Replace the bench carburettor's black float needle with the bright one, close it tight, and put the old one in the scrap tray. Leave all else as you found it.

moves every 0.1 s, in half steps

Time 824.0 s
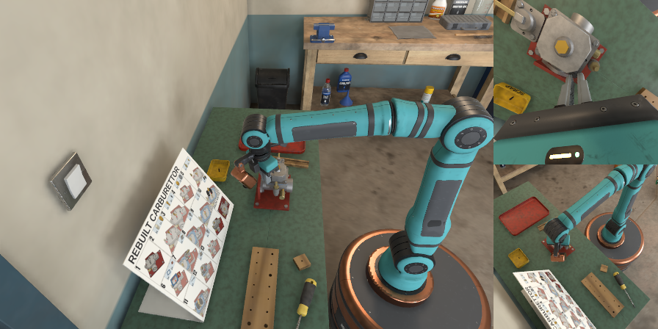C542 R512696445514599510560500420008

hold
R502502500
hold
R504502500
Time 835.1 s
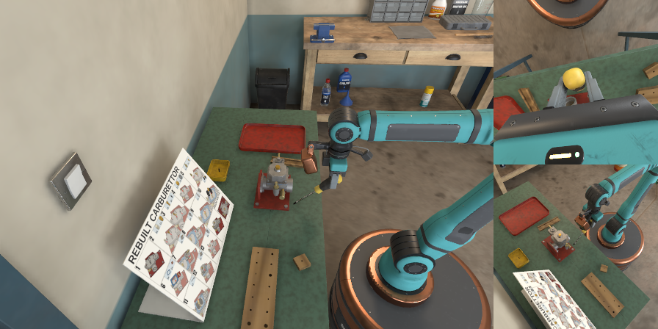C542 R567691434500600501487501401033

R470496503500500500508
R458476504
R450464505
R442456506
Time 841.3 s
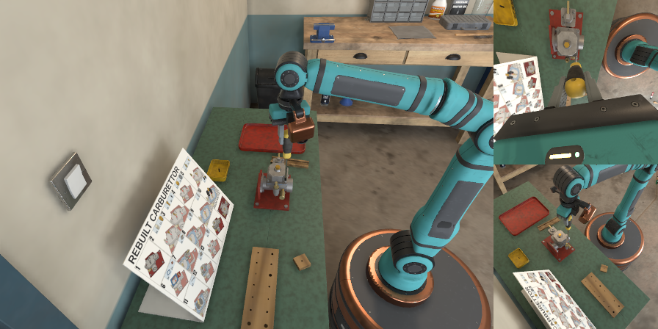C542 R528652443500600500599500517031

hold
hold
hold
hold
R502498500500544500500
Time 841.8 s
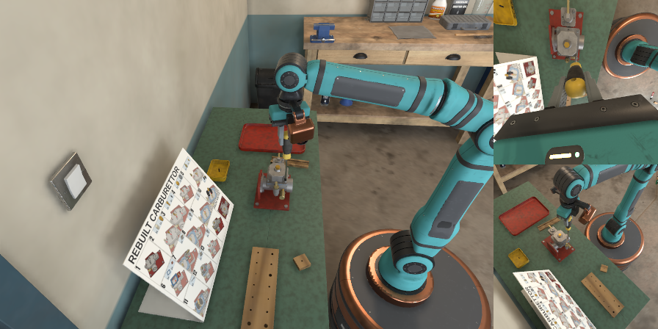C542 R528653443500600500599500517031

R502500500500590500500
R502500500500624500500
R502500500500632500500
R502500500500632500500
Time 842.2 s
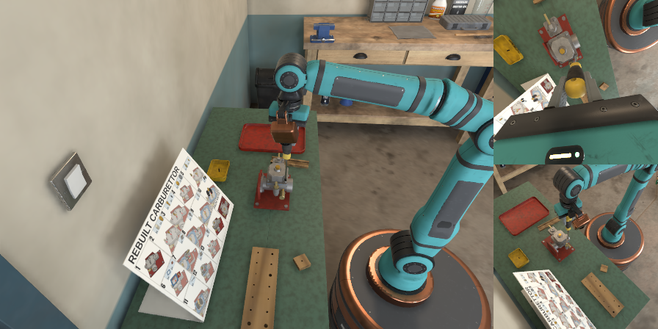C542 R528653443500600500590500457031

R502500500500634500500
R502500500500632500500
R504498500500632502500
R504498500500632502500
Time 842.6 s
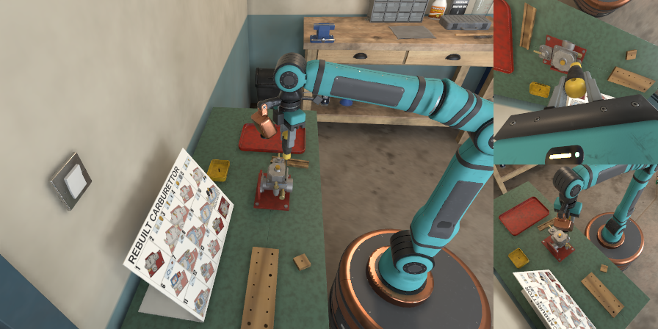C542 R528653444501600500532500405031

R504498500502634502500
R502500500500634500500
R502498500500632500500
R502498500500632500500
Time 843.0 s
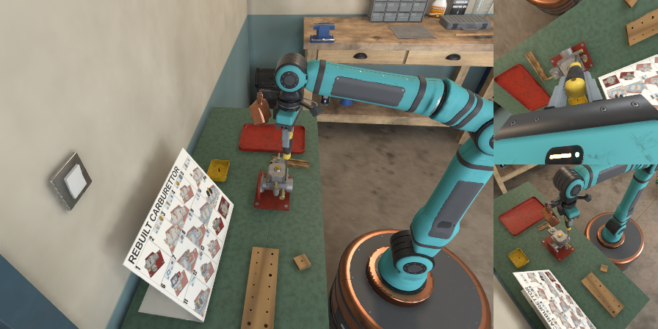C542 R528653444500600500454500411031

R502498500500632500500
R502498500500634500500
R502500500500632500500
R502500498502632500500
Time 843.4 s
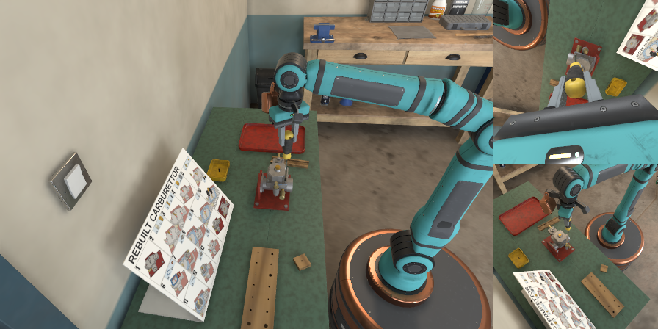C542 R528653444500600500404500472031

R502500498502632500500
R502500498502634500500
R502498500500634502500
R502500500500632502500
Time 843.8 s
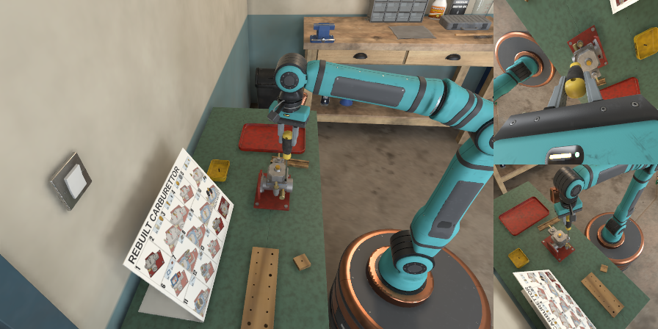C542 R528653443501600500409500540031

R502500500500632502500
R502498500500632500500
R502498500500630500500
R502494500500596500500
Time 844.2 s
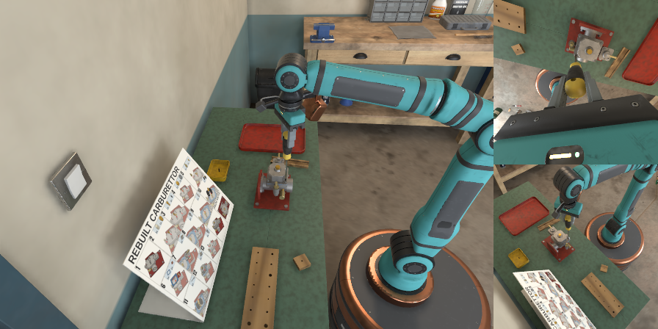C542 R528653443500600500475500597031

R502490500
R504488500500486500500
R504490500500434500500
R504494500500396500500
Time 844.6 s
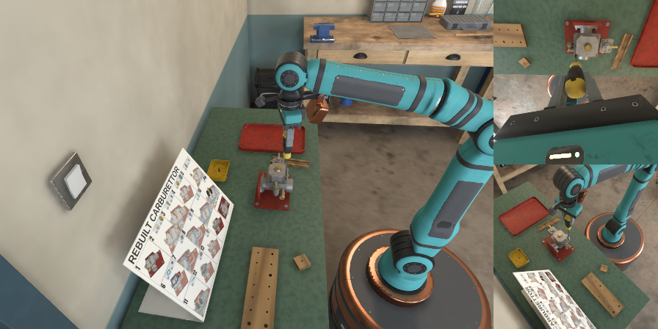C542 R529652443501600500482500598031

R502496500500378500500
R502498500500370500500
R502498500500368500500
R502498500500366502500
